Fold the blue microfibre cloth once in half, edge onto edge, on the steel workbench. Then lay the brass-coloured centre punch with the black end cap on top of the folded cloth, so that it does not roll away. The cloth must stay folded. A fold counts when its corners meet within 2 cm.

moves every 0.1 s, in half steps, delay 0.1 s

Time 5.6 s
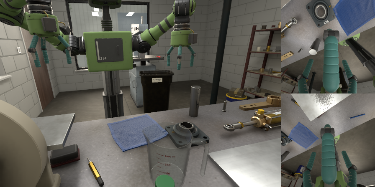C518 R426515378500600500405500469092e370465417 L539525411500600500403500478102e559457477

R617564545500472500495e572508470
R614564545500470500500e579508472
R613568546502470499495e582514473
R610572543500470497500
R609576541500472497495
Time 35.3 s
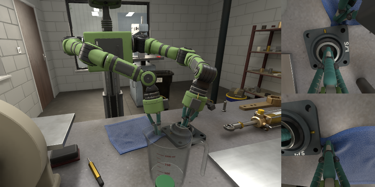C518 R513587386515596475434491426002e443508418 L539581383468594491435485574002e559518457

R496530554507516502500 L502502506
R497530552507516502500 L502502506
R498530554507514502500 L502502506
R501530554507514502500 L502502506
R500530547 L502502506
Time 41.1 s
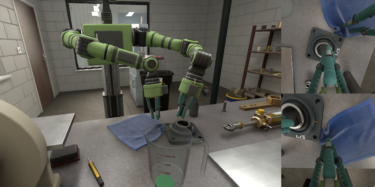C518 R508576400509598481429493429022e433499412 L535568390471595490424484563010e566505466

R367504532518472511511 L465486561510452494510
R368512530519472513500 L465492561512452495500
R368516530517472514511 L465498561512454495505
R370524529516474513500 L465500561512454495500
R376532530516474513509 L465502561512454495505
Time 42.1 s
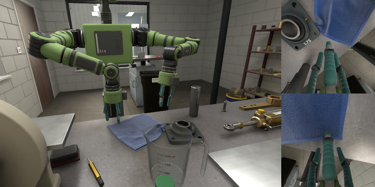C518 R462585410498600502458502409059e399500403 L521567415486599491401486502037e571503476

R497516542501514502500 L465512561510454494506
R510506555500524500500 L467514563512454495500
R515504564500530500500 L465516561512454495505
R518504564500532500500 L465518561512452495500
R519504565500532500500 L465520561513452494505
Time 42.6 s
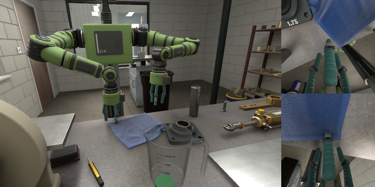C518 R462587420499600503446502416060e400502404 L514570429493600495406492466050e571506476

R519504565500532500500 L465522558512452492500
R519504565500532500500 L467526557512454492505
R519504563500530500500 L469530556510454494500
R517504557500528500500 L472532550509456495500
R511504541 L480526535507468496500
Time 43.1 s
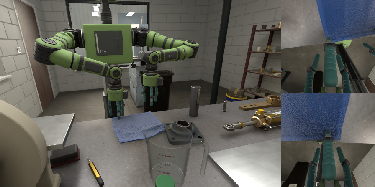C518 R465587431500600502431501427060e406505405 L507574439498600501420499440059e568511474

hold
hold
R501504504
hold
L501500502
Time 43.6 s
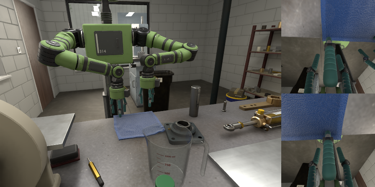C518 R466588435500600502427501432060e407506405 L505577442499600503427502432059e567513473

R500506503497502500500 L498514504494500500500
R500508503487502498500 L489538509483500496500
R498512504475500495500 L486560512472500492500e495532512
R498514504465500493500 L488568510461500491500
R500514503458500491500 L492562506455500491500
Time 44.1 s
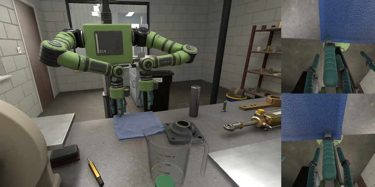C518 R466589435502600491427495432060e410507406 L504584444503600491427496432059e567517475

R500516503455500491500 L495546504454500492500
R500516500454500489500 L497530500453500490500
R500516500454500489500 L500520497454500489500
R502516499454500489500 L500516497454500489500
R503516497454500489500 L500514494454500489500
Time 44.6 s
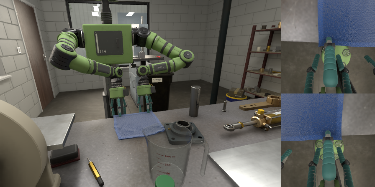C518 R466591435509591460426479436060e419511409 L504591444509591461426480436060e565525482

R502514496454500489497 L500512494454500489497
R502512493456500488500 L501512492454500489500e485536523
R504508492456500488492 L502508490454500489493
R504502489456500488500 L502502487455502491500
R505496488463500490485 L502496487464502491486
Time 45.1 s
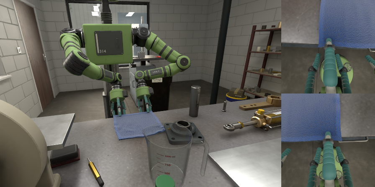C518 R466593434516571432424465446049e429519416 L504593443516571432424465446049e562532487

R505488485474500494500 L503488485474502494500
R504484486486500496481 L504484486486500496481
R505482485 L504482483493500498500
R504482486497500500481 L504480483497500500481
R504482483 L504482483
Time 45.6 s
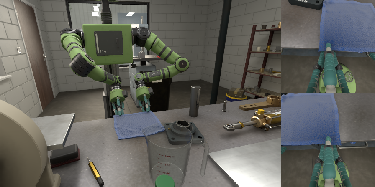C518 R467590431517564426423462449014e432519418 L504590440517564425423462449013e562533488

R502486487 L502486487
R502492490500502500497 L501492492500500500497
R502496496 L500496494500500500495
L502500499500500500505
L502500499500500500495
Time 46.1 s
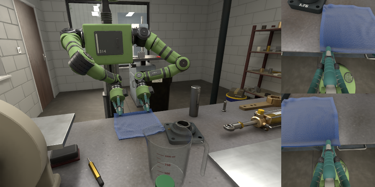C518 R467588430517564425423462450006e432518417 L504588438516564425423461450008e562532488

hold
hold
R500500500500500500490
hold
hold
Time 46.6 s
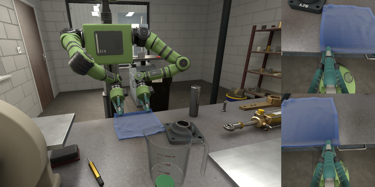C518 R468588430517564425423462450005e432518417 L505588438517564425423461449005e562532488

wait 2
R500498497515500503500 L502498499515500503500
R500496497529500507500 L502496499529500507500e512472477
R500494494542500509500 L502494496542500509500
R499494496546500511500 L502494496547500510500
R499492496549500511500 L502492496547500510500
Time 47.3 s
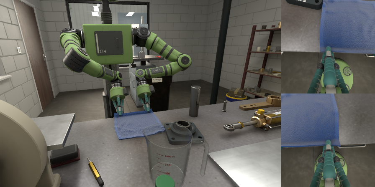C518 R468587429514577438424468443005e426512412 L505587438514577438424468443005e564528484

R500492497549500511500 L500492497549500511500
R502490496549500511500 L500490497549500511500
R502490493549500511500 L502492496549500511500
R502490493549500511500 L502490496549500511500
R501490492549500511500 L502490493549498511500
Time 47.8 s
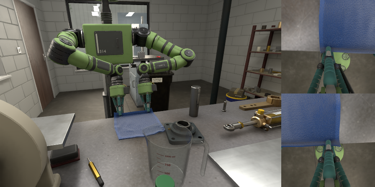C518 R468586428507594467426483435005e415503406 L505586437508594467426483435005e566520478

R501490492549500511500 L502488493549498511500
R502488490549500511500 L502488493549498511500e493470458
R502488487549500511500 L502488490549500511500
R504488486547500510500 L504488489549500511500
R503488485547502510500 L504486486550500513500
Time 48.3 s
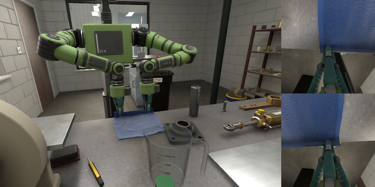C518 R468583426499600503427501432005e408500404 L506583435500600502427501432005e565515470

R504488483549502511500 L503486485549500511500
R504486480549500511500 L504484480549500511500
R506486476549500511500 L505486478549500511500
R507488471549500511500 L508486472549500511500
R510488465546500511500 L509488464546500511500
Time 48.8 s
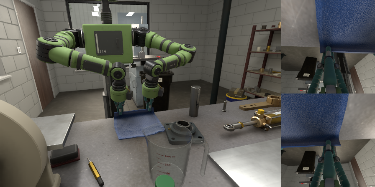C518 R469581422493594532426516435005e408504405 L507581431493594532426517435005e560514461

R512492453535500507500 L512490453533500508500
R516498442 L516494442520500504500
R518504432501500502500 L520498431503500500500
R520508428487498498500 L520500425489500496500
R521508422478498495500 L522502424479500494500
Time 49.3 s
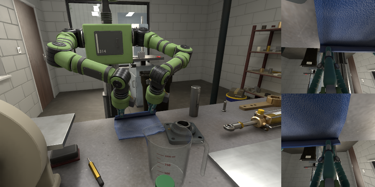C518 R473580411490589545425523438005e416507407 L510579419489589545425523437005e552514452

R521508419474500494500 L522500424474500494500
R521506419472500495500 L522500424471500493500e494482487
R519506421472500495500 L522498424471500493500e494484487
R521506422474500494500 L522502424474500494500e490486485
R521506422476500494500 L522504424476500494500e486490483
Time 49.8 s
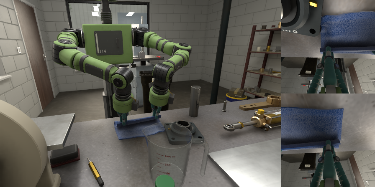C518 R477582395493596528426514434005e421506408 L514580404493596528426514434005e550512449

R520506425478500495500 L522506427479500494500
R518504432482500497500 L520506433482500494500
R512504453487500498500 L514506454
R506502474 L508502475
hold
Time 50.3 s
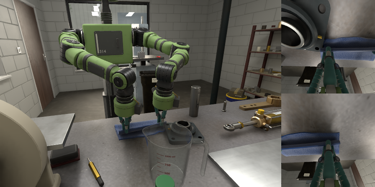C518 R480583383496598518427509433005e427506410 L517581392496598518427509433005e546511445

R499500496497500500500 L500500497497500500500
hold
L500500500
hold
R500500500
R498500504 L501500502
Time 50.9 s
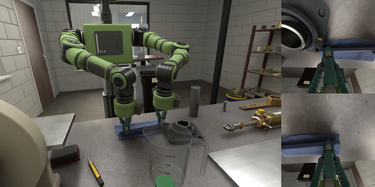C518 R480583383496599517427509433005e427506410 L517581392496599517426508433004e547511445

R499500508500500500525 L500500503500500500525
R498498510 L500498503
R500496506500500500534 L500496503500500500532
R501490502 L500490500
R500480494 L500480494
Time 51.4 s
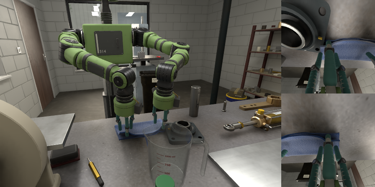C518 R480582384496599517427508433040e425505410 L517580392496599517427509433040e547511446

R498462486497514500500 L506452495
R492442475490532501500 L512418498
R486428462484548500500 L524388506
R478424453480558498500 L534372513
R475430443480560498500 L549368521e543436526
